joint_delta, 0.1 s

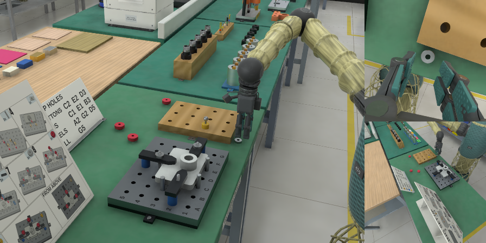R joints 140 71 45 137 -78 -82 -102, 487 -316 55, 0 0 -100, -32 -95 0, 44. Torso joints 584. Base. Camera 780 1008 815, -5 -88 -48, -100 4 3

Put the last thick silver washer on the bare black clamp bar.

R488495489501485510504500 B500500500
